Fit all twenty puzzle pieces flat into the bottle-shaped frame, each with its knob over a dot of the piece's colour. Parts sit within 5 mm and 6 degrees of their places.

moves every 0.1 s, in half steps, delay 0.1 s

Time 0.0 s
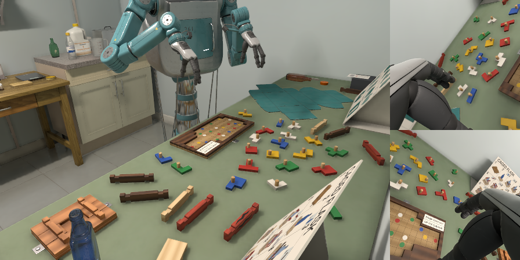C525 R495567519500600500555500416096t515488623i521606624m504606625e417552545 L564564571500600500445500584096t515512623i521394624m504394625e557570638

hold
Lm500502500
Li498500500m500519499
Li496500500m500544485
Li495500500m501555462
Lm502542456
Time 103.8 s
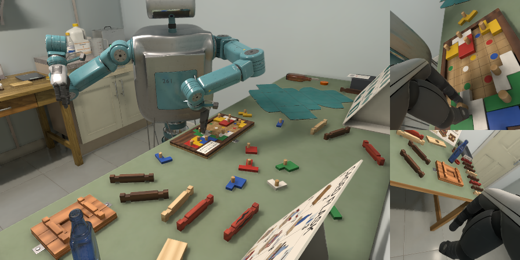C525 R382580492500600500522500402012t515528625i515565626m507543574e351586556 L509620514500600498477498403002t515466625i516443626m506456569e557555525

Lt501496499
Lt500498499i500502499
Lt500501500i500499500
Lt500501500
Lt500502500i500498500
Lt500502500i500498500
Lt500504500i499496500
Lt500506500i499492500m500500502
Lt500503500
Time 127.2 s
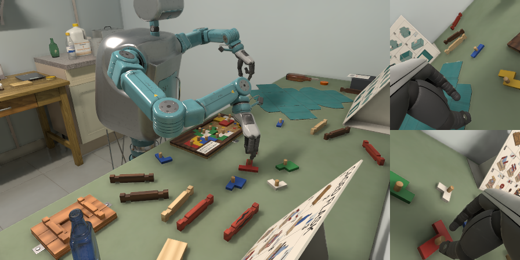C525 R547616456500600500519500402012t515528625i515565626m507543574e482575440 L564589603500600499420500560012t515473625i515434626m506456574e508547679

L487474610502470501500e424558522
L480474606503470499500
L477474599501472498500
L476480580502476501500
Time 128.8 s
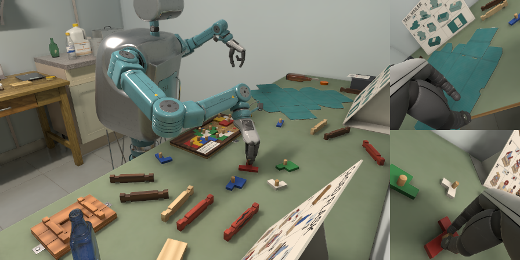C525 R547622456501600500518500402001t515535625i516558627m506543574e482575440 L557581636500600500405500531012t515473625i515434626m506456574e483565685

Ri501494497m500500497
hold
Rm500500497
hold
R500494500m500500497
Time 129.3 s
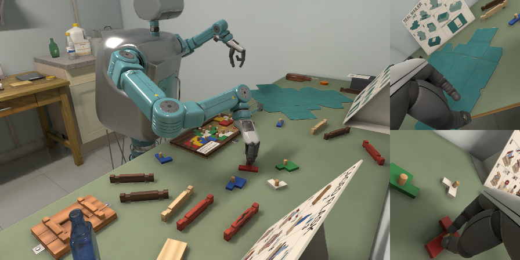C525 R547622456500600500518500402001t515535624i516557626m507544571e482575440 L557581636500600500405500531012t515473625i515434626m506456574e483565685

R500468500e505478496
R498444504500494500500e505454487
R492446518500474500500e496444477
R487462536500454500500e485456473
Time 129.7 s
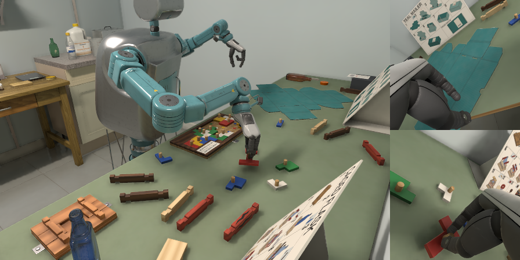C525 R547614457501600500522500402001t515535625i516557626m507544568e482571439 L557581636500600500405500531012t515473625i515434626m506456574e483564685

R482474549500436500500e473472474
R478482556499424502500e464482473
R476488560500420500500e462488474
R475496562502420501500e461496476
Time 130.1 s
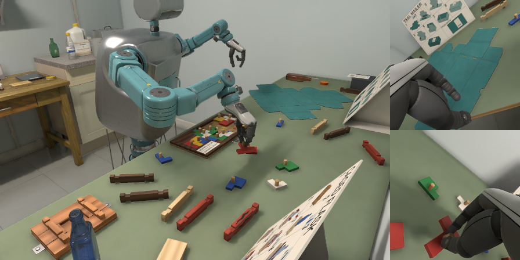C525 R542609469500600500571499429001t515535625i516557626m507544568e475563432 L557581636500600500405500531012t515473625i515434626m506456574e483564685

R478498561502420501500e461502479
R478498561502420501500
R475500562500418500500
R477500563500418500500
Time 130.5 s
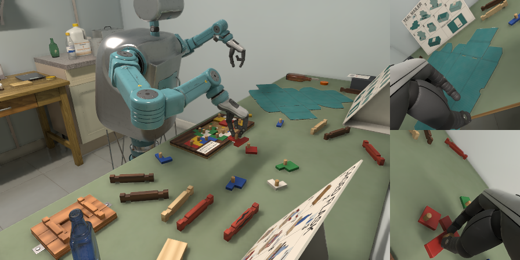C525 R538609481500600500597500474001t515535625i516557626m507544568e470563429 L557581636500600500405500531012t515473625i515434626m506456574e483565684

R477502563502420501500
R478502561502420501500
R476500560502418501500e500490500
R478500561500418500500e512486502
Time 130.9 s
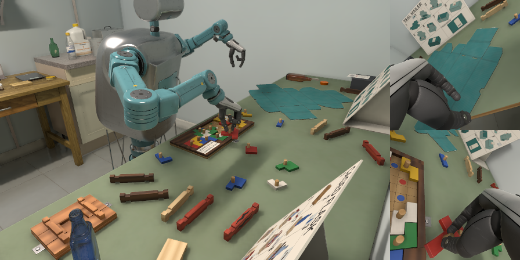C525 R532609494500600500594500533001t515535625i516557626m507544568e466563427 L557581636500600500405500531012t515473625i515434626m506456574e483565684

R478500561500420500500
R478502561501420503500
R479504559501420503500
R479510555500424500500
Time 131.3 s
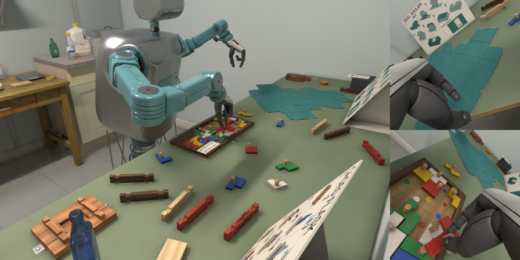C525 R528609507499600500560500580001t515535625i516557626m507544568e470561429 L557581636500600500405500531012t515473625i515434626m506456574e483565684

R482514545500440500500 L500500500
R487514532500458500500
R494508515500478500500
hold
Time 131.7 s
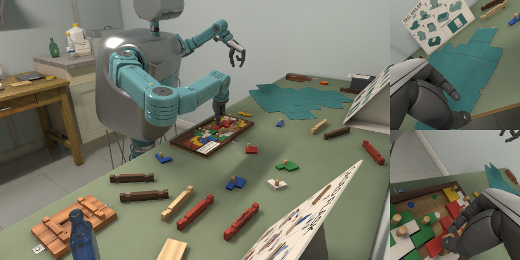C525 R524612516499600500524500597001t515535625i516557626m507544568e479563434 L557581636500600500405500531012t515473625i515434626m506456574e483565684

R500500500
hold
R502504501
R501514503498498499500
R501524503
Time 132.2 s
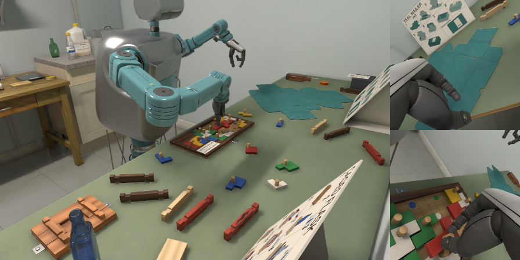C525 R525612516500600500524500597001t515535625i516557626m507544568e479564434 L557581636500600500405500531012t515473625i515434626m506456574e483565684

R499526502498498499500
R500520500
R500510500
hold
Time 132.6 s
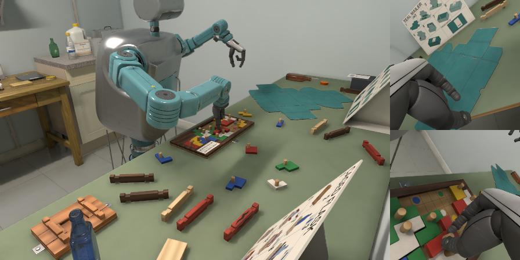C525 R524617516500600499522501597001t515535625i516557626m507544568e480566435 L557581636500600500405500531012t515473625i515434626m506456574e483565684

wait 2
R500502500
R500508500
R500510500
R498510499
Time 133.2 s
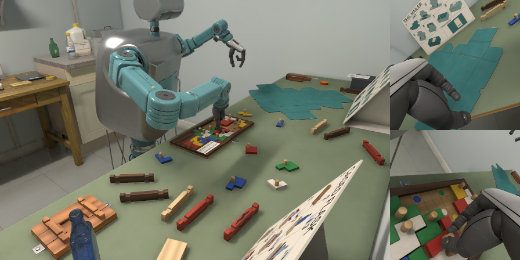C525 R524618516500600499522501597001t515535625i516557626m507544568e479566435 L557581636500600500405500531012t515473625i515434626m506456574e483565684

R498510499
R498508499
hold
hold
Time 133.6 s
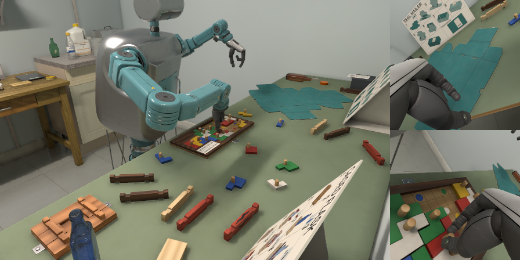C525 R524620516500600499522501597001t515534625i516558626m507544568e479568435 L557581636500600500405500531012t515473625i515434626m506456574e483565684

Rt500504499i501496499
Rt500502500i500498500
Rt500499500i500501500
Rt500499500
Rt500498500i500502500
Rt500498500i499502500
Rt500495500i499505500
Rt500495500i499507500m500500502
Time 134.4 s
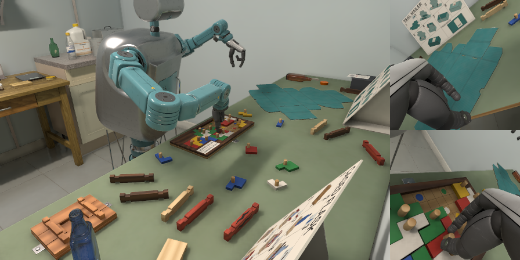C525 R524620516500600499522501597005t515532625i516560626m507544568e479567435 L557581636500600500405500531012t515473625i515434626m506456574e483565684

Rm500499503
Rm500499504
Rm500500502
Rm500500502
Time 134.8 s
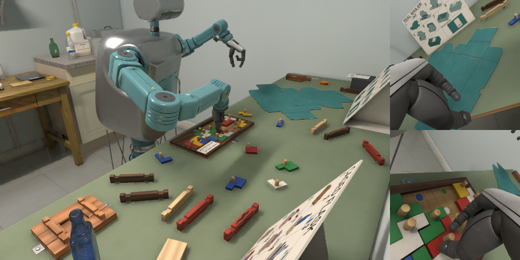C525 R524620516500600499522501597012t515528625i515566626m507543572e479568435 L557581636500600500405500531012t515473625i515434626m506456574e483565684

Rm500501502
Ri500500499
R501498498
R500482500
R499460497e502474496
R501460473
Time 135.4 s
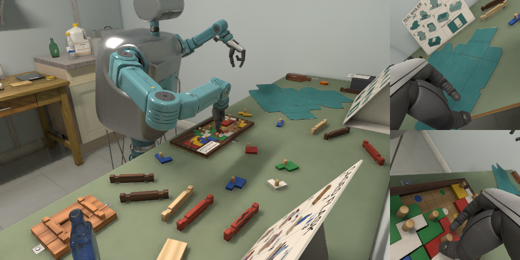C525 R524616516500600499522501597012t515528625i515566625m507544574e479565435 L557581636500600500405500531012t515473625i515434626m506456574e483565684

R503472440
R506486410
R508494395
R509498388
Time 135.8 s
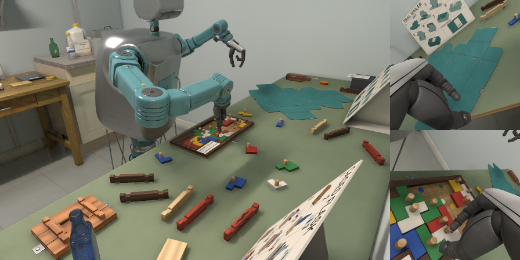C525 R525612502500600499522501597012t515528625i515566625m507544574e472562430 L557581636500600500405500531012t515473625i515434626m506456574e483564685

R509500388
R509500388500498500500e455490482
R507500388e468486487
R507500388
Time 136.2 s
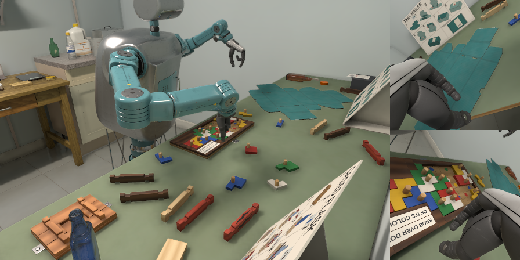C525 R527612478501600500522500598012t515528625i515566625m507544574e461561425 L557581636500600500405500531012t515473625i515434626m506456574e483564685

R509500388499500502500
R509502388
R509504388500498500500
R507508392
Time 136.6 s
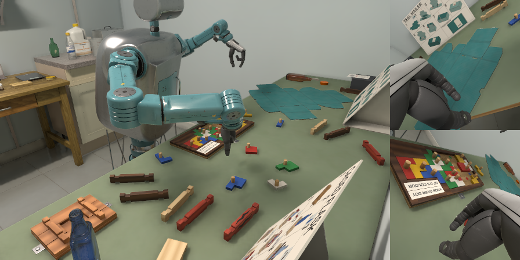C525 R529612454500600500522500598012t515528625i515566625m507544574e457560424 L557581636500600500405500531012t515473625i515434626m506456574e483565684

R507512396
R506516414499500502500
R505520437e526500507
R504514463
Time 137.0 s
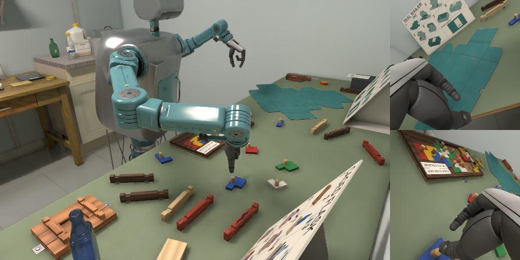C525 R530615434500600501521499598012t515528625i515566625m507544574e460561425 L557581636500600500405500531012t515473625i515434626m506456574e483565685

hold
hold
hold
R500516500t500503499i500499500
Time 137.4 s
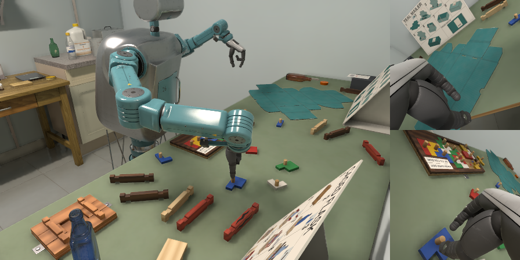C525 R530616431500600500521500598012t515528625i515566625m507544574e462561425 L557581636500600500405500531012t515473625i515434626m506456574e483565684

R502530501t500506499i500496500
R501532503t500506500
R499524502i500496500
R498514499t500503500i500496500
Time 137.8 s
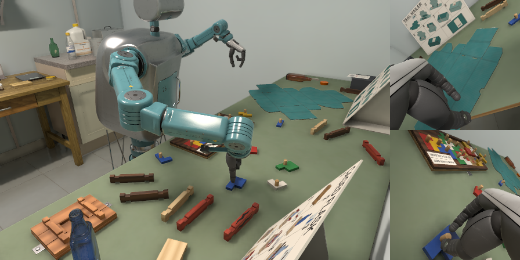C525 R530621431500600500521500598006t515533624i515563625m507544574e463563426 L557581636500600500405500531012t515473625i515434626m506456574e483565684

Rt500504500i500496500
Rt500505500i500496500
Rt500501500i500499500
Rt500503499i500496499m500500499
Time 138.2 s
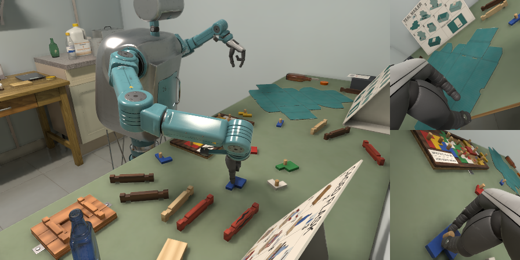C525 R530622431500600500521500598002t515535625i516560626m507544574e463564426 L557581636500600500405500531012t515473625i515434626m506456574e483565684

Rm500500497
R500496500t501505499i501495499
R500470500m500500497
R500446504m500500497
R493446528
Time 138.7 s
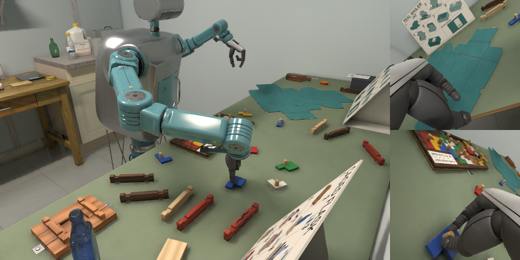C525 R530620431500600500521500598001t515536625i516559626m507544571e462563426 L557581636500600500405500531012t515473625i515434626m506456574e483565684

R487458557500502500500
R482472579
R478480593500504500500e465486490
R477490599
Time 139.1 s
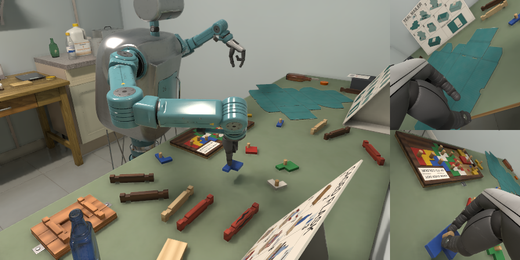C525 R528610441500600499522501598001t515536625i516559626m507544569e456560423 L557581636500600500405500531012t515473625i515434626m506456574e483565684

R476494601503504499500
R475500603503504499500
R476498601503504499500
R476500601502504501500
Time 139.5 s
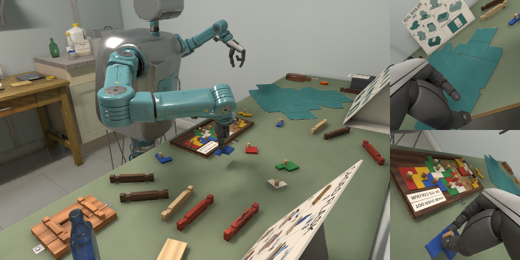C525 R523609463500600499525500597001t515536625i516559626m507544569e451559422 L557581636500600500405500531012t515473625i515434626m506456574e483565685

R478500602502504501500e512498502
R478500602500504500500
R476498601501504498500
R476500601503504499500
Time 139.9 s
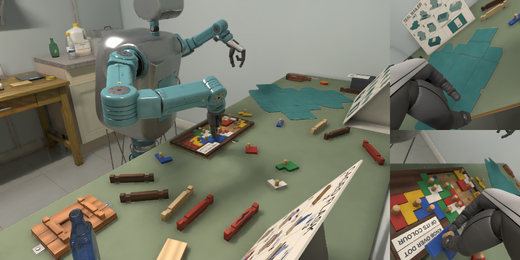C525 R518609484500600499528501596001t515536625i516559626m507544569e454559423 L557581636500600500405500531012t515473625i515434626m506456574e483564685

R476500601502504501500
R476500601502504501500
R476500601501504498500e565508527
R477504599500504500500e571510532
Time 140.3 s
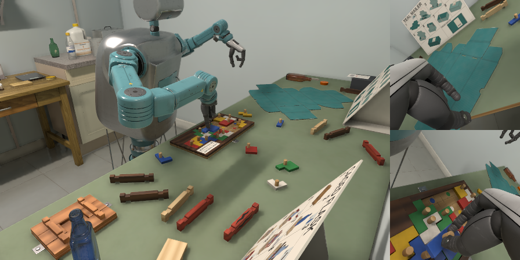C525 R512609509500600500531500595001t515536625i516559626m507544569e468561428 L557581636500600500405500531012t515473625i515434626m506456574e483564685

R478508593502504501500e572516540
R481512576502504501500
R488514555
R493508528
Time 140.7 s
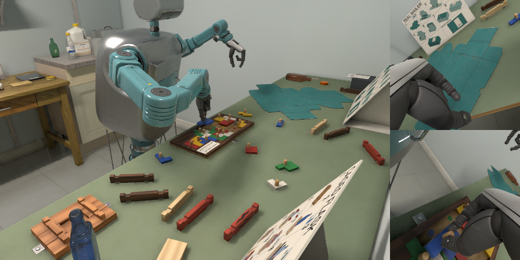C525 R508611525500600500533500595001t515536625i516559626m507544569e479564434 L557581636500600500405500531012t515473625i515434626m506456574e483565685

R497504510
hold
hold
hold
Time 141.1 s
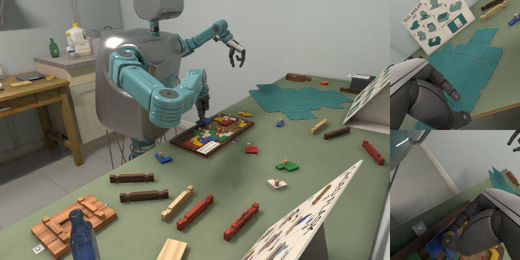C525 R507612529500600500533500594001t515536625i516559626m507544569e482566437 L557581636500600500405500531012t515473625i515434626m506456574e483565684

hold
R501500498
R502500496
hold
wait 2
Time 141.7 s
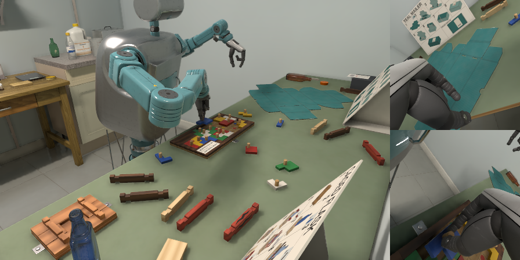C525 R507612529500600500533500594001t515536625i516559626m507544569e481566436 L557581636500600500405500531012t515473625i515434626m506456574e483565685

R497514501498502495500
R496526503499502490500
R496528503499500493500
R499520502
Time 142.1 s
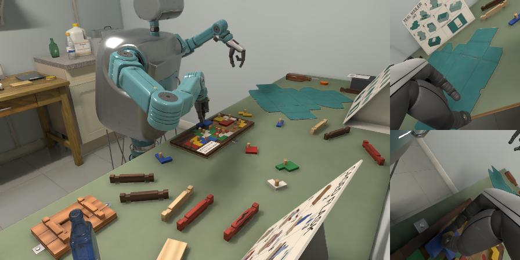C525 R507615529504600499534499594001t515536625i516559626m507544569e481568436 L557581636500600500405500531012t515473625i515434626m506456574e483565684

R500510500
R500504500
hold
hold
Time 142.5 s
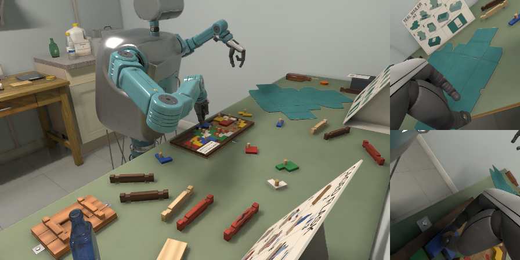C525 R507617529504600499533499594001t515536625i516559626m507544569e480570436 L557581636500600500405500531012t515473625i515434626m506456574e483565685

R500500500
R500504500
R500508500
R499512497
R499512497
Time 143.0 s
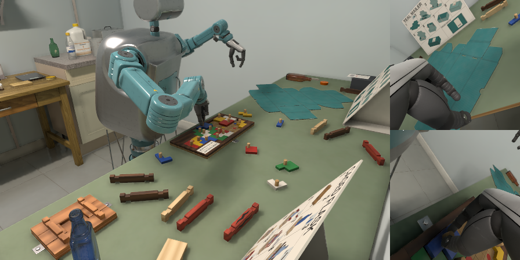C525 R507619529504600499533499594001t515536625i516559626m507544569e480570437 L557581636500600500405500531012t515473625i515434626m506456574e483565685

R499508497
R498504499
hold
hold
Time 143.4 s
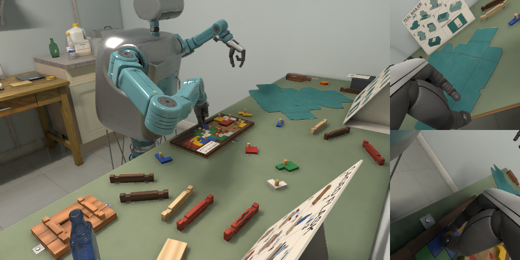C525 R507620529504600499533499594001t515536625i516559626m507544569e479571436 L557581636500600500405500531012t515473625i515434626m506456574e483565685

hold
Rt500502499i500498499
Rt500499500i500501500
hold
Rt500498500i500502500
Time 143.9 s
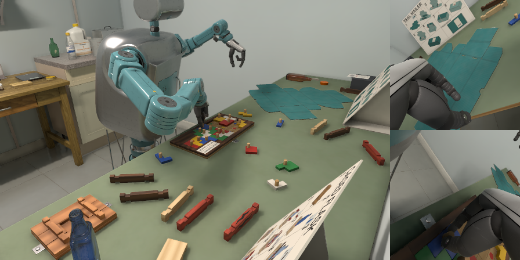C525 R507620529504600499533499594002t515535625i516560626m507544569e479571436 L557581636500600500405500531012t515473625i515434626m506456574e483565685

Rt500498500i500502500
Rt500496500i499504500
Rt500493500i499505500m500500502
Rt500495500m500499503
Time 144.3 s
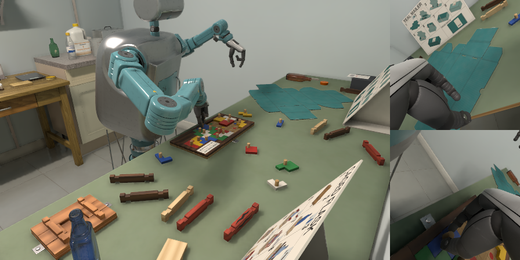C525 R507620529504600499533499594007t515532625i516563626m507544569e479571436 L557581636500600500405500531012t515473625i515434626m506456574e483565685

R500502500m500499503
Rm499500502
Rm499500502
hold
R500484500m500500502
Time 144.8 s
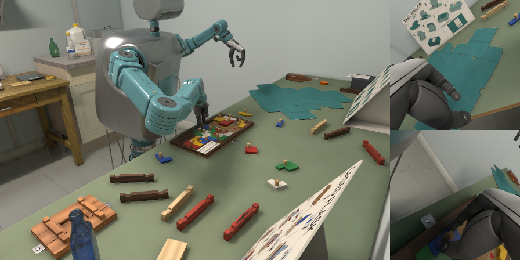C525 R507620529504600499533499594012t515528625i515566626m506543573e479571436 L557581636500600500405500531012t515473625i515434626m506456574e483565685

R500462500
R489458483500494500500
R473468458500484500500
R458482431500476500500
